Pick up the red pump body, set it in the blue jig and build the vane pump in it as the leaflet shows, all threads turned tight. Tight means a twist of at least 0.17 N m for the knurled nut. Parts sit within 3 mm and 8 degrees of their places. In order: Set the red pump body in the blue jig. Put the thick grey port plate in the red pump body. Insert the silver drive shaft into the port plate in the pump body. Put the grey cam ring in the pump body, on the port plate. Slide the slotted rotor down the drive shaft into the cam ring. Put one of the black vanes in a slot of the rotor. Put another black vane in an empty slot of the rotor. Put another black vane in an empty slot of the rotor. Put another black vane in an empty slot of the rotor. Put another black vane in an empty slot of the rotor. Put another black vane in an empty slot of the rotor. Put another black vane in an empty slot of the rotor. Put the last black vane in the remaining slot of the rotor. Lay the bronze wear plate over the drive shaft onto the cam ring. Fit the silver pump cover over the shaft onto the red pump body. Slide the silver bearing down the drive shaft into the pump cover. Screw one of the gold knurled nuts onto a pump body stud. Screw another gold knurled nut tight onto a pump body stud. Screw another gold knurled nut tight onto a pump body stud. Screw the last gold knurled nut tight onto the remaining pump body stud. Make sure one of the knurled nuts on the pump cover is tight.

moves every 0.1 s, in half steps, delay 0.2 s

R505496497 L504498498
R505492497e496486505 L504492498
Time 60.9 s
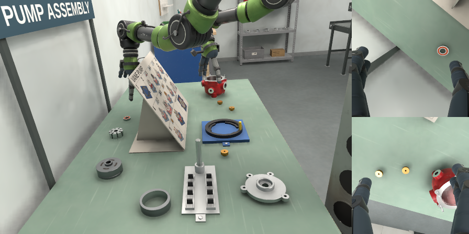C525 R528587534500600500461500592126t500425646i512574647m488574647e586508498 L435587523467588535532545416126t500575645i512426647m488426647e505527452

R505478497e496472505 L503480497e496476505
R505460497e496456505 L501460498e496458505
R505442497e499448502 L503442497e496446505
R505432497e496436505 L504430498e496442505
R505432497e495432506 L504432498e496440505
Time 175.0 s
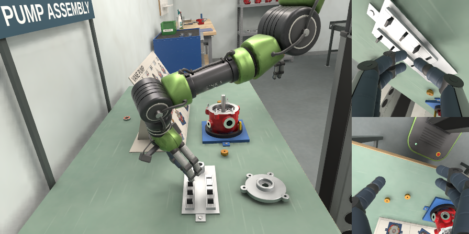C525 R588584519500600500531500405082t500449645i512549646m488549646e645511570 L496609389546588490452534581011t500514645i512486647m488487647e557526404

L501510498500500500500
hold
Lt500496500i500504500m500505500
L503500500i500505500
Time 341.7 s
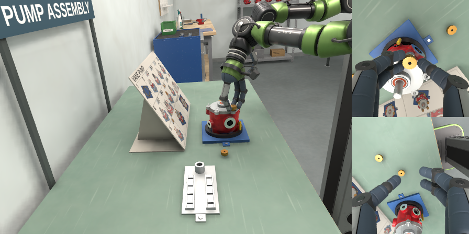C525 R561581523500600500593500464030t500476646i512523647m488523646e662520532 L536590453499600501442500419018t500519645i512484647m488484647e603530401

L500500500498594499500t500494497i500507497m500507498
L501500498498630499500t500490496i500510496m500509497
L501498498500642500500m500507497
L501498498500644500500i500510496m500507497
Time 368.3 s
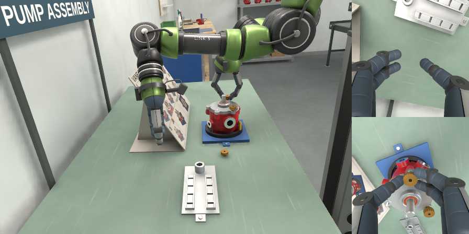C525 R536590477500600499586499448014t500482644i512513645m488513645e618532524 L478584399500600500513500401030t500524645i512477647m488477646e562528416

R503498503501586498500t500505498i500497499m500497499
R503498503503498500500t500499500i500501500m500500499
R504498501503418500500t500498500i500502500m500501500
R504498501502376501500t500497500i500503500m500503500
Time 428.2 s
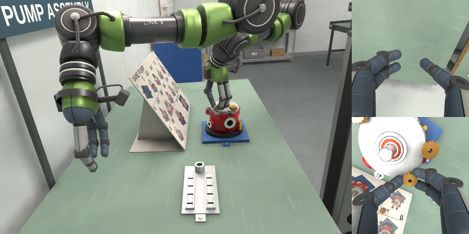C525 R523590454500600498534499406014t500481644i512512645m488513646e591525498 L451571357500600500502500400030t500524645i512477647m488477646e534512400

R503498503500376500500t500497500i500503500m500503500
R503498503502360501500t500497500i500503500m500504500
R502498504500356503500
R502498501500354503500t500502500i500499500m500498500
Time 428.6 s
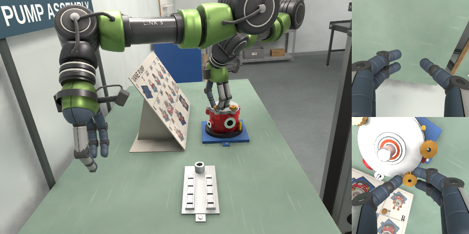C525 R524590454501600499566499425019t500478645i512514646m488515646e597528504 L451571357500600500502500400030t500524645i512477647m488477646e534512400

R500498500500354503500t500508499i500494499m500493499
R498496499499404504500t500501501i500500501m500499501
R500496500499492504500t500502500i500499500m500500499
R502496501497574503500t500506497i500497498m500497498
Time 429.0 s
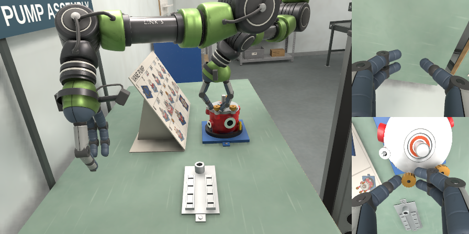C525 R524590454502600501600498497017t500479645i512513645m488513646e605531513 L451571357500600500502500400030t500524645i512477647m488477646e534512400

R502498501499622502500t500508496i500495497m500494497
R502498501499640502500t500506498i500497499m500497499
R502496501502644501500t500507498m500496499
R503496503502646501500t500507498i500496499m500495499
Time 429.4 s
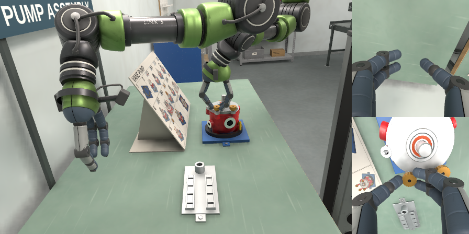C525 R524590454501600499588499453015t500480644i512512645m488513645e600530507 L451571357500600500502500400030t500524645i512477647m488477646e534512400

R503496503502644501500t500509497i500495498m500494498
Rt500504499i500497499m500497499
R502496504503506500500t500499500i500501500m500500499
R502498504501424498500t500498500i500502500m500501500
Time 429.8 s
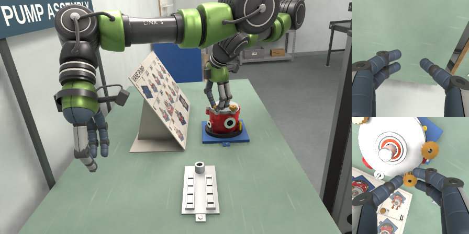C525 R523590454499600499529499404015t500481644i512512645m488513645e591525498 L451571357500600500502500400030t500524645i512477647m488477646e534512400

R503498503501376498500t500497500i500503500m500502500
R503498503502360501500i500501500
R503498503500354503500
R502498501500354503500t500502501i500500501m500502501
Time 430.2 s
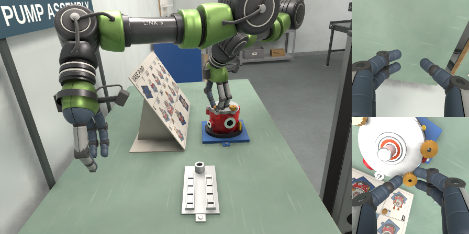C525 R524590454501600500573499432020t500478644i512515645m488516645e597528504 L451571357500600500502500400030t500524645i512477647m488477646e534512400

R500498500500354503500m500502501
R498496499499404504500t500498501i500502501
R500496500499492504500t500503499i500498499m500497499
R502496501497576503500t500509497i500493498m500492498
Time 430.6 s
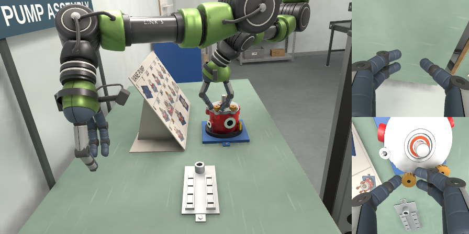C525 R524590454502600501600498497021t500478645i512515646m488517646e605531513 L451571357500600500502500400030t500524645i512477647m488477646e534512400

R502498501499622502500t500513496i500490497m500489497
R502498501499640502500t500511496
R502498501502644501500t500511496
R503498503502646501500i500493498m500492498
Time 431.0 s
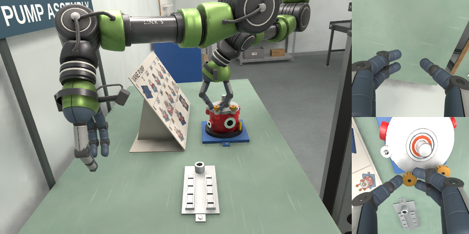C525 R524590454501600499592499462014t500481644i512511645m488513645e600530507 L451571357500600500502500400030t500524645i512477647m488477646e534512400

R503498503500646500500
R502498504501596498500t500505499i500496499m500496499
R502498504503506500500t500499500i500500499m500500499
R503498503503424500500t500498500i500501500m500501500
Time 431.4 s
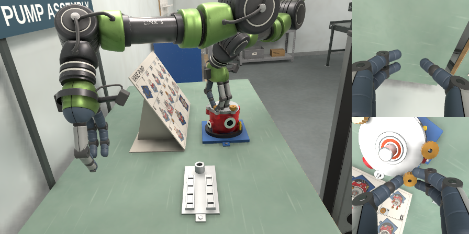C525 R523590454499600498534499406014t500481644i512511645m488513646e591525498 L451571357500600500502500400030t500524645i512477647m488477646e534512400

R503498503502376501500t500497500i500502500m500502500
R505498504502360501500t500497500i500502500m500503500
R503498503502354501500
R502498501500354503500t500503501i500502501m500501501
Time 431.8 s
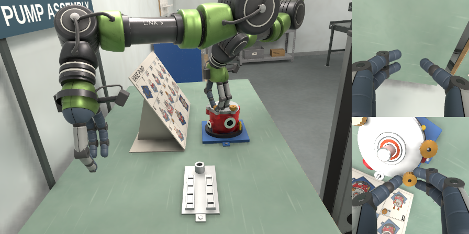C525 R524590454500600499566499424019t500478645i512514646m488515646e597528504 L451571357500600500502500400030t500524645i512477647m488477646e534512400

R500498500500354503500t500503501i500502501m500502501
R497496500499378504500t500500501
R498496499498424506500t500503499i500497499m500497499
R498496499496464505500t500508497i500493498m500493498
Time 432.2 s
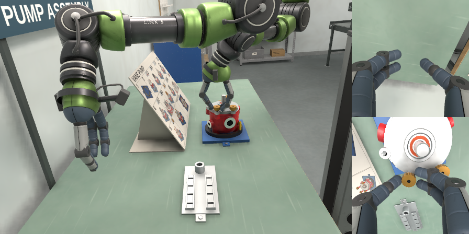C525 R524590454501600501600499506022t500478646i512516647m488517647e605531513 L451571357500600500502500400030t500524645i512477647m488477646e534512400

R502498501t500513495i500489496m500489496
Rt500509497i500492498m500493498
hold
R502496501500508500500
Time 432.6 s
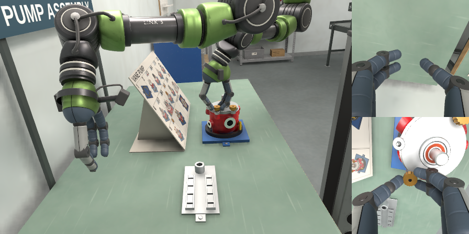C525 R523590454500600500598500521014t500481644i512513646m488513645e606531515 L451571357500600500502500400030t500524645i512477647m488477646e534512400

R504498501500546500500i500492497m500494498
R504498501500590500500t500508497m500493498
R503498503500624500500
R503498503500640500500t500510497
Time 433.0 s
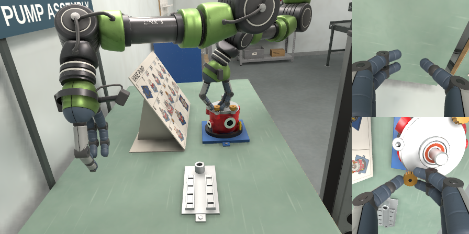C525 R523590454500600500600500508014t500481644i512512646m488513646e605531513 L451571357500600500502500400030t500524645i512477647m488477646e534512400

R503498503502644501500
R503498503502646501500t500511496i500492497m500493497
R503498503502646501500
R505498504501630498500t500508497i500494498m500495498
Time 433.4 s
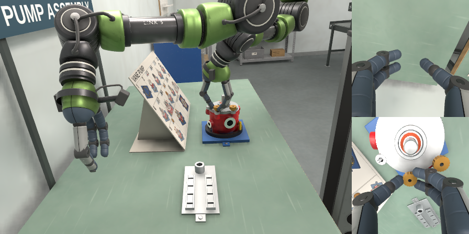C525 R523590454500600499576499435014t500481644i512512646m488512646e597528503 L451571357500600500502500400030t500524645i512477647m488477646e534512400

R505496504501552498500t500503499i500498499m500498499
R503498503501462498500t500499500i500501500m500501500
R503498503501394498500t500497500i500502500m500502500
R503498503502364501500t500496500i500503500m500503500
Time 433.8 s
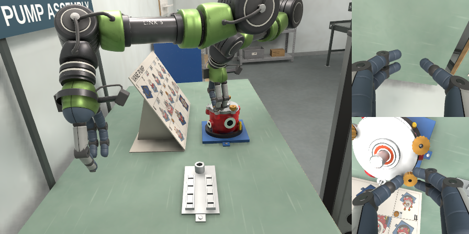C525 R523590454500600499528499404015t500481644i512513646m488513646e591525499 L451571357500600500502500400030t500524645i512477647m488477646e534512400

R503496503500356503500m500503500
R502496501500352503500t500499501i500501501m500501501
R499496502500352503500t500505499i500496499m500496499
R497496500499368504500t500501501i500499501m500499501
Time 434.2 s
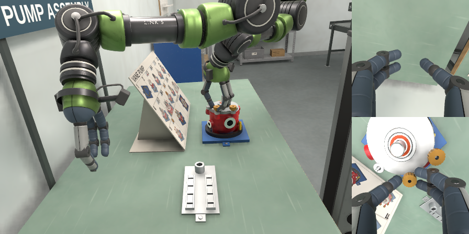C525 R524590454502600500585498448022t500477644i512516646m488516646e601530508 L451571357500600500502500400030t500524645i512477647m488477646e534512400

R497496500498446506500t500502499i500498499m500499499
R502496501499534504500t500506498i500496498m500496498
R502498501499604504500t500513496i500491497m500491497
R502498501500634503500
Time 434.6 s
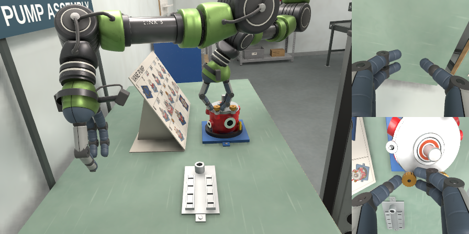C525 R523590454501600500600499503018t500479645i512514646m488515646e605531512 L451571357500600500502500400030t500524645i512477647m488477646e534512400

R502498501500642503500
R503498503502644501500t500510497
R503498503500644500500
R503498503501630498500t500507498i500495498m500494498
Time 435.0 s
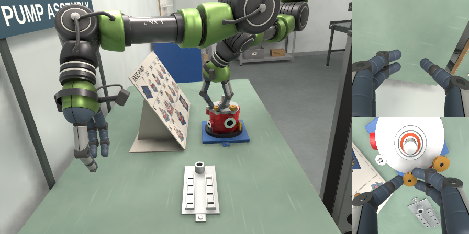C525 R523590454500600499576499435014t500481644i512511645m488513646e597528503 L451571357500600500502500400030t500524645i512477647m488477646e534512400

R502498504501552498500t500502499i500498499m500498499
R502498504503462500500t500499500i500501500m500501500
R503498503502394501500t500498500i500502500m500502500
R503498503502366501500t500497500i500503500m500503500
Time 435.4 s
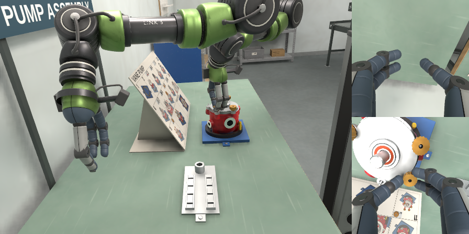C525 R523590454500600499529499404015t500481644i512512646m488514646e591525499 L451571357500600500502500400030t500524645i512477647m488477646e534512400

R503498503502358501500t500497500
R502496501500354503500t500499501i500501501m500501501
R500498500500354503500t500505500i500497500m500497500
R498496499499370504500t500510497i500493498m500493498
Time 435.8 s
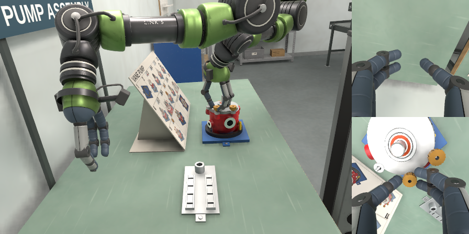C525 R524590454501600500586499448021t500477644i512515646m488516646e601530508 L451571357500600500502500400030t500524645i512477647m488477646e534512400

R497496500499446504500t500501500i500499500m500499500
R502496501497536503500t500504498i500498499m500498499
R503496500499604502500t500508497i500495498m500494498
R503498500499634502500t500510496i500493497m500492497
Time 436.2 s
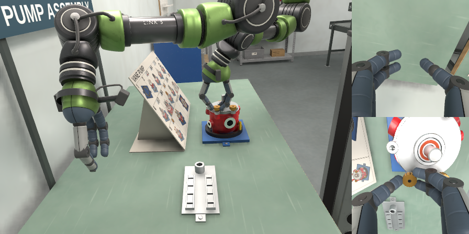C525 R523590455501600501600499503017t500480645i512513646m488514646e605531512 L451571357500600500502500400030t500524645i512477647m488477646e534512400

R502498501500642503500t500510497m500492497
R502496501502644501500t500510497
R503496503500646500500
R503496503501630498500t500507498i500496499m500494498
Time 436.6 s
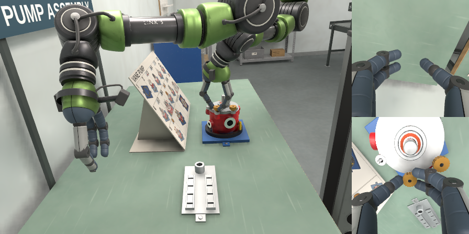C525 R524590454500600499576499435014t500481644i512511645m488513645e597528503 L451571357500600500502500400030t500524645i512477647m488477646e534512400

R502496504501552498500t500502499i500498499m500498499
R502496504503462500500t500499500i500501500m500501500
R503498503502394501500t500498500i500502500m500502500
R503498503502366501500t500497500i500502500m500502500
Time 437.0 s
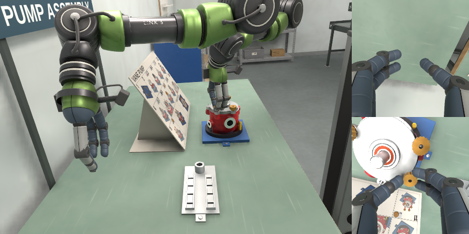C525 R523590454500600499529499404015t500481644i512513645m488514646e591526499 L451571357500600500502500400030t500524645i512477647m488477646e534512400

R503498503502358501500
R502498501500354503500t500498501i500502501m500501501
R500498500500354503500t500503500i500498500m500497500
R500498500499370504500t500509498i500494498m500493498
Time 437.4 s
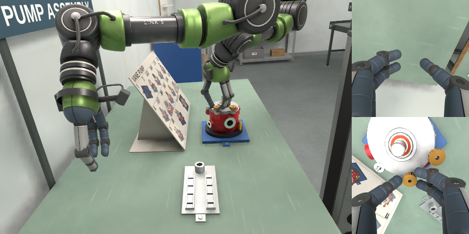C525 R524590455501600500591499458021t500477644i512515646m488516646e601530508 L451571357500600500502500400030t500524645i512477647m488477646e534512400

R499496502499448504500t500499500i500501500m500500501
R502498501497536503500t500502500i500499500m500499500
R503498500499604502500t500507498i500496499m500495498
R502498501499632502500t500510497i500493498m500492497
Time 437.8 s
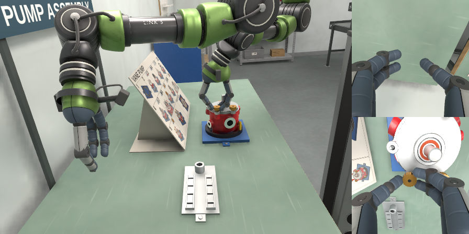C525 R523590454500600500600500503018t500479644i512514645m488514646e605531512 L451571357500600500502500400030t500524645i512477647m488477646e534512400

R502498501500642500500t500508497i500495498m500494497
R502498501500644500500t500509496i500495498m500493497
R503496503500646500500t500508497
R503496503503630500500t500507498m500493498
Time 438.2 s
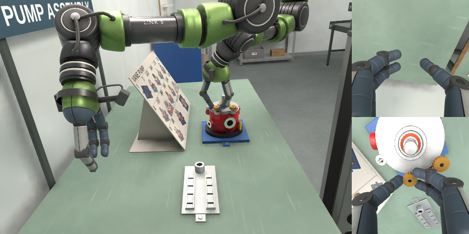C525 R523590454500600499569499428014t500481644i512512645m488513646e597528504 L451571357500600500502500400030t500524645i512477647m488477646e534512400

R503496503503552500500t500502500i500498500m500498500
R503496503503462500500t500499500i500501500m500501500
R503498503500394500500t500498500i500502500m500502500
R503498503500366500500t500497500i500502500m500503500
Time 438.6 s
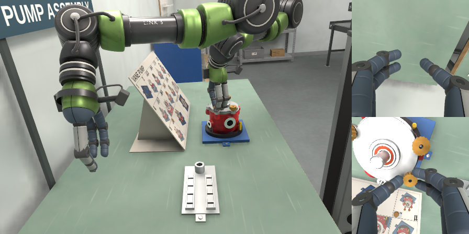C525 R523590454500600500529500404016t500480644i512512645m488514646e592526499 L451571357500600500502500400030t500524645i512477647m488477646e534512400

R503498503502358501500
R502498501500356503500t500502501i500501501m500499500
R500498500500354503500t500502501
R498498499499370504500t500503501
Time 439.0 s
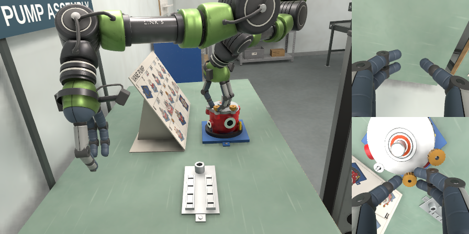C525 R524590454501600500586499449021t500477644i512514646m488517646e601530508 L451571357500600500502500400030t500524645i512477647m488477646e534512400

R500498500499446504500t500502499i500498499m500498499
R502498501497536503500t500507497i500494498m500495498
R503498503499604502500t500510496i500491497m500492497
R502498501499634502500
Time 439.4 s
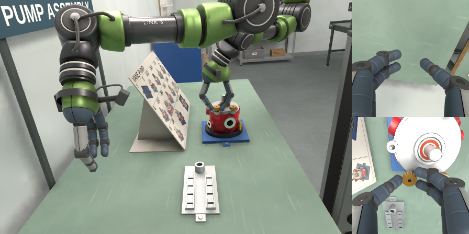C525 R523590454500600501600500504018t500480645i512514646m488515646e605531512 L451571357500600500502500400030t500524645i512477647m488477646e534512400

R502498501502642501500t500511496m500493498
R503496503502646501500i500494498
R503496503500646500500m500493498
R503496503500630500500t500507497i500495498m500494498
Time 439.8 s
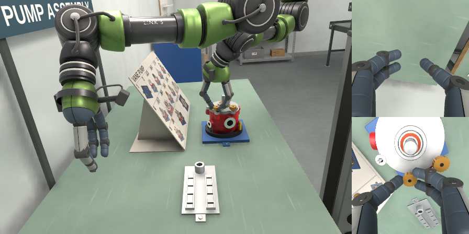C525 R523590454500600499576499435014t500481644i512512645m488513645e597528503 L451571357500600500502500400030t500524645i512477647m488477646e534512400

R502496504503552500500t500502499i500498499m500498499
R503496503503462500500t500499500i500501500m500501500
R503498503502394501500t500498500i500502500m500502500
R503498503500364500500t500497500i500502500m500503500
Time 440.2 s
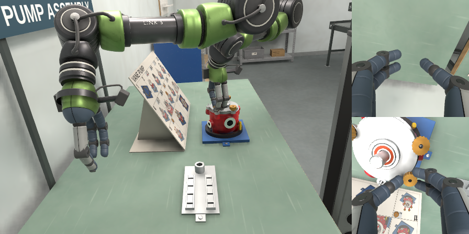C525 R523590454500600500528500404015t500481644i512513646m488514646e591525498 L451571357500600500502500400030t500524645i512477647m488477646e534512400

R503498503502356501500
R502498501500354503500t500498501i500501501m500501501
R500498500500354503500t500504500i500497500m500497500
R498496499499362504500t500509498i500493498m500493498
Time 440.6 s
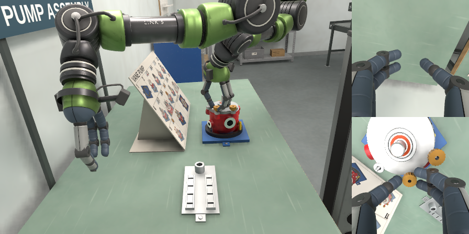C525 R524590454501600500586499449021t500478644i512515646m488516646e601530508 L451571357500600500502500400030t500524645i512477647m488477646e534512400

R497496500498402506500t500512496i500492497m500491497
R500496500498446506500
Rt500510497i500492497m500493498
hold
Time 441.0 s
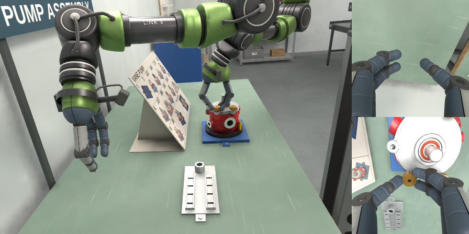C525 R523590454501600501599499516014t500481644i512512645m488513645e606531514 L451571357500600500502500400030t500524645i512477647m488477646e534512400

hold
Rm500492497
R502496501498524499500
R503498500498568499500
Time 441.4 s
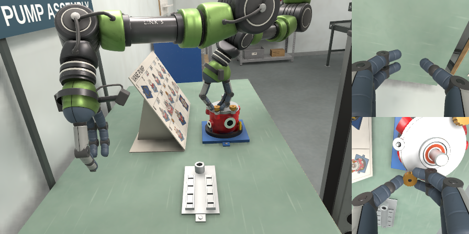C525 R523590454499600500598501521014t500481644i512512645m488513646e606531515 L451571357500600500502500400030t500524645i512477647m488477646e534512400

R503498500498610499500
R502498501500634500500
R502496501502642501500
R503496503502646501500
